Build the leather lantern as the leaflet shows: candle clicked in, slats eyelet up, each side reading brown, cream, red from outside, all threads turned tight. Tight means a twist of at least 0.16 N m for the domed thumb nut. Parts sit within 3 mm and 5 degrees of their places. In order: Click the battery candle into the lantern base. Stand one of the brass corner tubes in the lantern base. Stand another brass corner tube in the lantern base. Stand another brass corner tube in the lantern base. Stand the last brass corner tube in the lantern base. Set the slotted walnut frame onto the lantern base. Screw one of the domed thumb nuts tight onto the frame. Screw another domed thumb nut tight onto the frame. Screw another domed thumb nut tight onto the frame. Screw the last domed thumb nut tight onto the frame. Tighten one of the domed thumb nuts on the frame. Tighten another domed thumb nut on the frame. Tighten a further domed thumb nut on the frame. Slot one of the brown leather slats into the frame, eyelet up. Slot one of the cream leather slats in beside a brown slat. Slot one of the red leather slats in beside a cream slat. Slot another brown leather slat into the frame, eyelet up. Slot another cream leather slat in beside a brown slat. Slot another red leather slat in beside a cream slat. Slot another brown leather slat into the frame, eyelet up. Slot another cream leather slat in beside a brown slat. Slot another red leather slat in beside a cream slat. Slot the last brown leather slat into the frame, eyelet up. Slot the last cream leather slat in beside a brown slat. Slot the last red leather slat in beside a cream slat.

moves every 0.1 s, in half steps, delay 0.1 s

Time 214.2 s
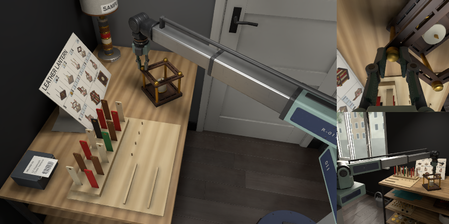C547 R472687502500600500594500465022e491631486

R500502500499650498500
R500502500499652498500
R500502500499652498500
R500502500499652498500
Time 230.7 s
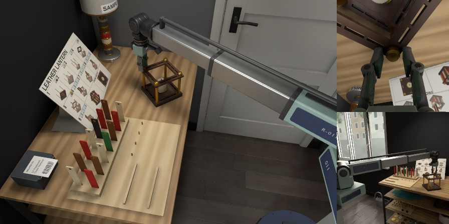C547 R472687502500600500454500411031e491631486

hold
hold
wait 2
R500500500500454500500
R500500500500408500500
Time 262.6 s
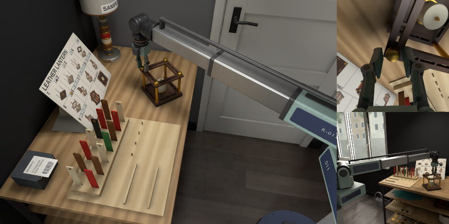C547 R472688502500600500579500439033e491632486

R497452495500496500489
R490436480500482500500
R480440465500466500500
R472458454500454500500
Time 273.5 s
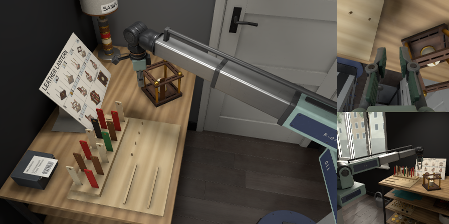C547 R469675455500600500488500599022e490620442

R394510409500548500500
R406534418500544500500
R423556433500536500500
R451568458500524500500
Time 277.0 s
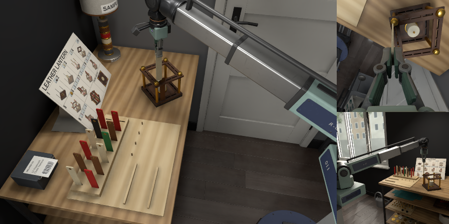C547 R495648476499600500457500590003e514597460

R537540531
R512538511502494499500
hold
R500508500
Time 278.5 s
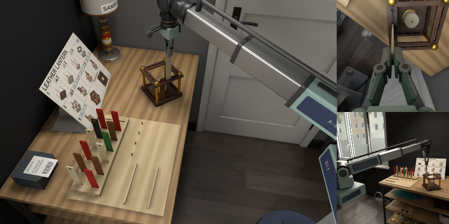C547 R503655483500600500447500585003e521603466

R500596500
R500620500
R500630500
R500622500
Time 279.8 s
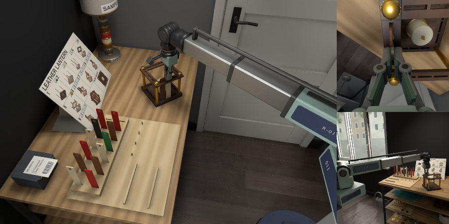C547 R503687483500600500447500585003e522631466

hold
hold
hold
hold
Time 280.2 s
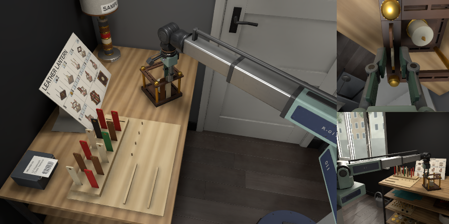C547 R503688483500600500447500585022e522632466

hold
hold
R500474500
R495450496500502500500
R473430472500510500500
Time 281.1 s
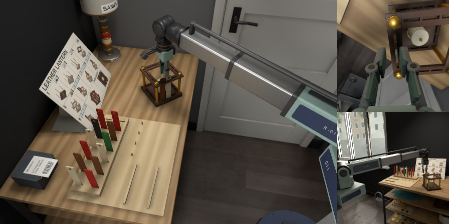C547 R497677476500600500454500589022e516622460

R393496390498542501500
R392498389498542501500
R392500389500542500500
R392500389500540500500
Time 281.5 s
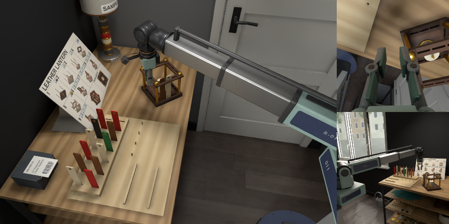C547 R478675457500600500478500598022e497620441

R392500389500540500500
R392502389498540501500
R396508391498540501500
R405530402498538501500
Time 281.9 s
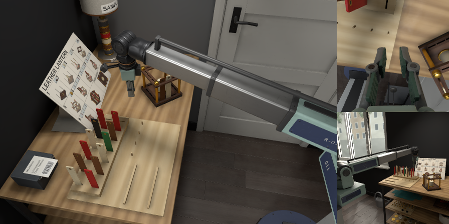C547 R462675441500600500498500600022e484620430

R420554416500532500500
R447568444500522500500
R472568471
R491548489
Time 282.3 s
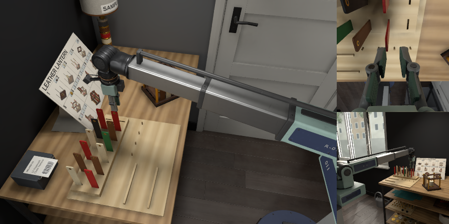C547 R448681427500600500517500599022e471626417

R499526498
hold
hold
hold
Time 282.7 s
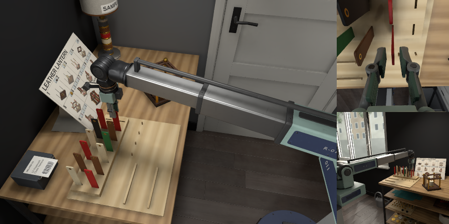C547 R447688426500600500518500598022e470632416

R500500500500500500478
hold
hold
hold
hold
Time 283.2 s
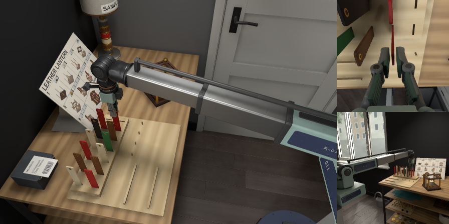C547 R447688426500600500518500598003e471632416

hold
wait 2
R500476500
R503448505500498500500
R520418520500492500500
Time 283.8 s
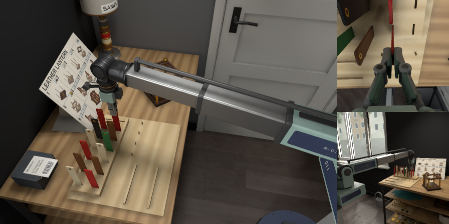C547 R447686426500600500518500598003e471631416

R540402541500486500500
R567408566500478500500
R586422585500472500500
R598440596500468500500
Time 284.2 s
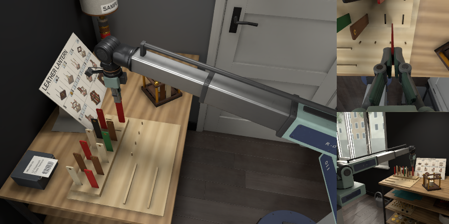C547 R456670434500600500508500600003e479616424

R603448600500466500500
R604452602500464500500
R604452602500464500500
R605452604500464500500
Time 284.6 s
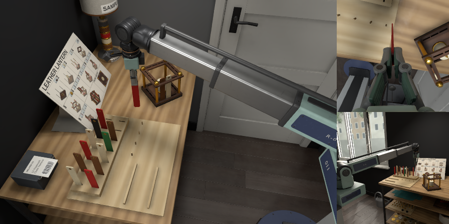C547 R473662450499600500489500599003e494609438

R605452604502464499500
R605452604502464499500
R605452604502466499500
R605452604500466500500
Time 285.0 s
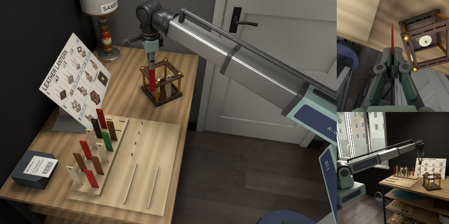C547 R487655465500600500471500596003e506604449

R604456602500466500500
R600466600500466500500
R593484592502468499500
R567514566502476499500
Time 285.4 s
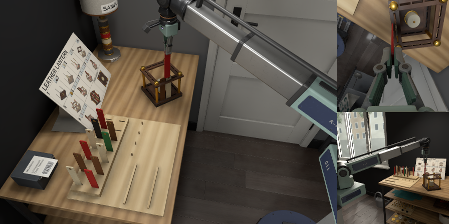C547 R504648481499600500454500589003e521597463

R537538535
R513538513
hold
R500508500
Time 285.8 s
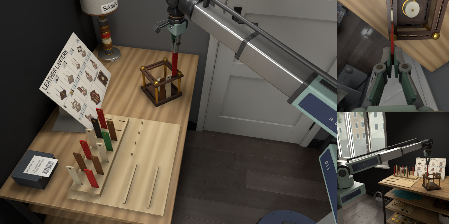C547 R511653488500600500447500585003e528601470

hold
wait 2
R499502498
R496504498
R496510498
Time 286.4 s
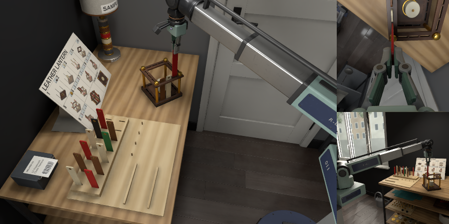C547 R511654487500600500447500585003e528602470

R499520498
R500540500
R500562500
R500596500
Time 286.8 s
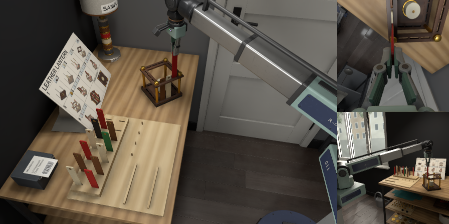C547 R510656487500600500447500585003e528604470

R500620500
R500630500
R500622500
R500596500
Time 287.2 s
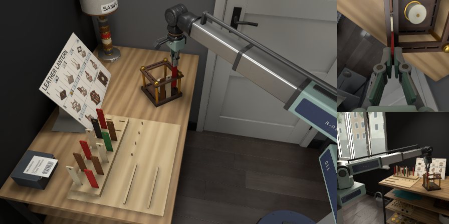C547 R510676487500600500447500585003e528624470

R500570500
R499542498
R499520498
hold
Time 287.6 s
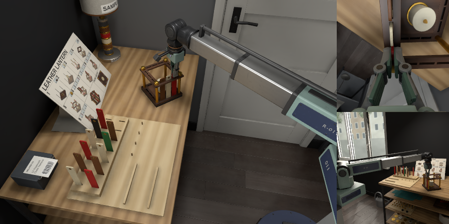C547 R511687487500600500447500585003e528631470

hold
R499504498500500500516
hold
hold
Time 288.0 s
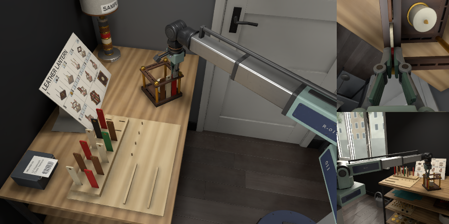C547 R510688487500600500447500585016e528632469

hold
hold
hold
R501476502
R496452498
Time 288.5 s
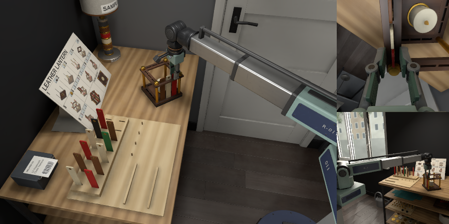C547 R510688487500600500447499585022e528632469

R476432475500508500500
R454430447500516500500
R430448417499524498500
R415468402500528500500
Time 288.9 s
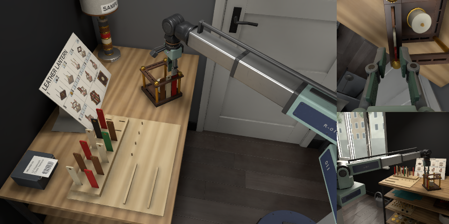C547 R506678482500600500451499587022e526624466

R407486393498530501500
R404496388498530501500
R404498388498532501500
R403500387500532500500
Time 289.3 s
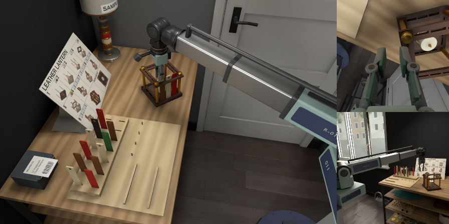C547 R491675466500600500466500594022e513621453

R404500388500532500500
R404500388500532500500
R404500388500532500500
R403498387498532501500
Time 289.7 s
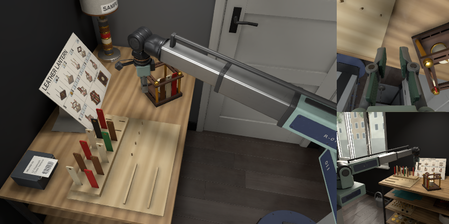C547 R476675448500600500483500599022e499620437

R403498387498532501500
R403500387498532501500
R404502388500532500500
R405510390500530500500
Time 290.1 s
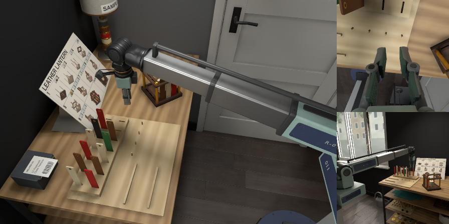C547 R460675430500600500501500600022e485620421

R415532402500528500500
R431556419498522501500
R454570447498514501500
R475566473
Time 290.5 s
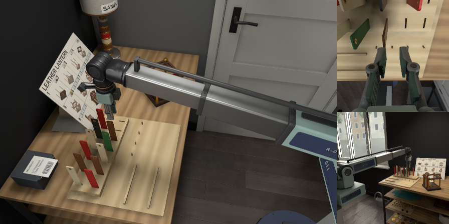C547 R447680415500600500516500599022e471624407

R492546491
R499524498
R500508500500500500500
hold
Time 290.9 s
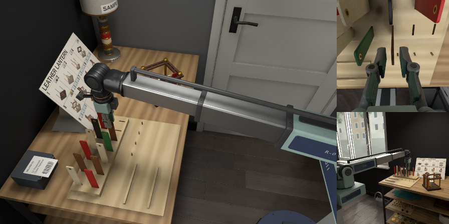C547 R445687412500600500518500598022e469631404

hold
hold
R500500500500500500478
hold
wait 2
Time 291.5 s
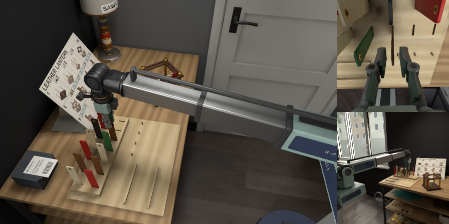C547 R445688412500600500518500598009e468632404

hold
hold
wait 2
R500474500
R505448504500502500500
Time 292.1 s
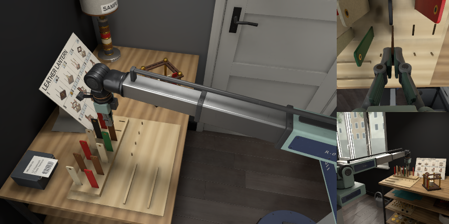C547 R445688412500600500518500598003e468632404

R519418521500506500500
R537404545500512500500
R558410575500520500500
R572424594500526500500
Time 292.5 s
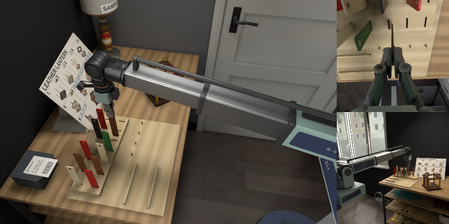C547 R449673418500600500523500597003e473619409

R584440608500530500500
R589448612500530500500
R591450615500532500500
R591452615500532500500
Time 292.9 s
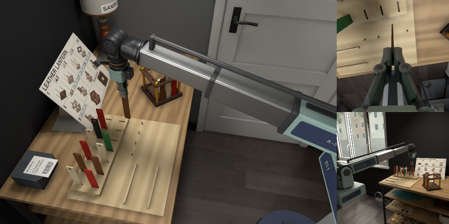C547 R461665433499600500537501593003e482612421

R591452615502532499500
R591454615501532497500
R591454615502532499500
R589452616500532500500
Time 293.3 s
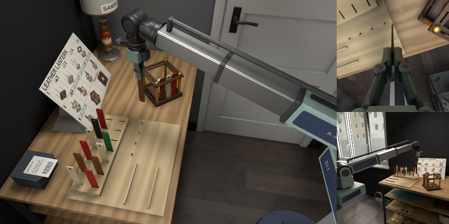C547 R476657451500600500553500585003e496606437

R591452615500532500500
R591454615500532500500
R589454616500532500500
R589454616502532499500
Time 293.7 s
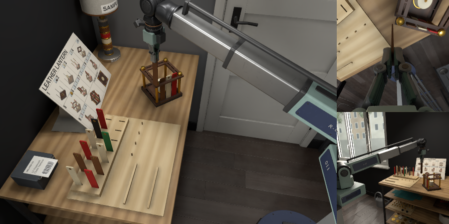C547 R491650470499600500567501574003e509599453

R592458617502532499500
R591468615502530499500
R586498607500528500500
R572530594500526500500
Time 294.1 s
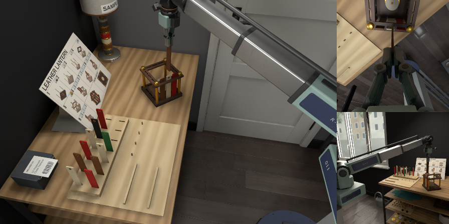C547 R507643491499600500580500559003e525592473

R548556564
R526564533
R509548511
hold
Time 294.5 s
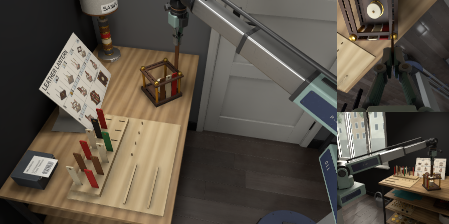C547 R513652498500600500585500553003e530600480

hold
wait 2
R500502500
R500506500
R500512500
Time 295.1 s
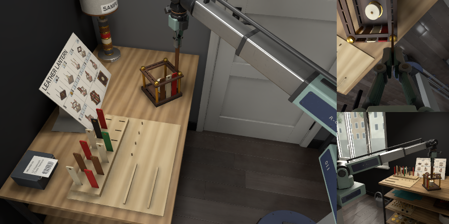C547 R513653499500600500585500553003e530601480

R500522500
R500540500
R500562500
R500594500
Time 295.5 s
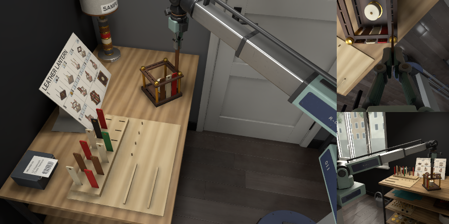C547 R513658499500600500585500553003e530606480

R500620500
R499630498
R499622498
R499596498
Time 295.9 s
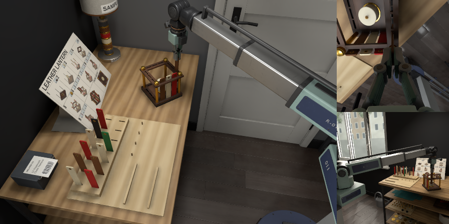C547 R513674499500600500585500553003e530619480

R502570499
R500542500
hold
hold
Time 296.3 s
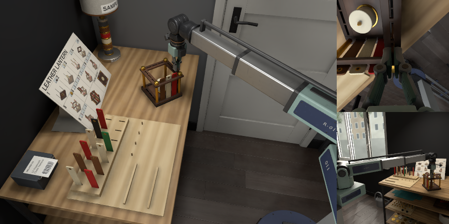C547 R513687498500600500585500553003e530631480

hold
R500506500500500500516
hold
hold
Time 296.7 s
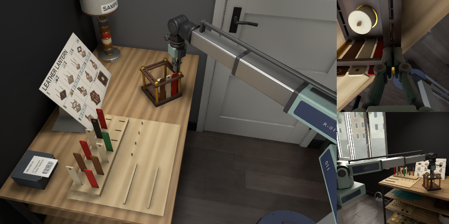C547 R513688498500600500585500553012e530632480

hold
hold
hold
hold
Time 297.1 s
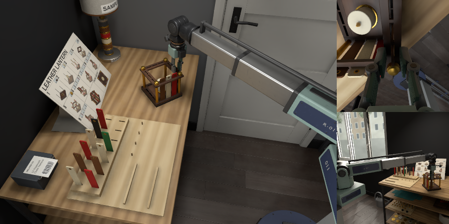C547 R513688498500600500585500553022e530632480

hold
hold
R500474500
R495448496
R474430471500494500500
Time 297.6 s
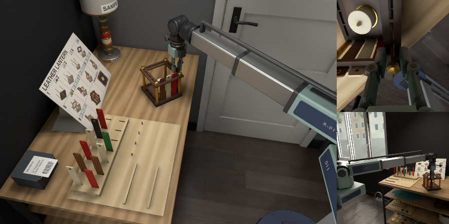C547 R513686498500600500585500553022e530631480

R449430443500486500500
R422450412499478498500
R407470396500474500500
R401488388500472500500
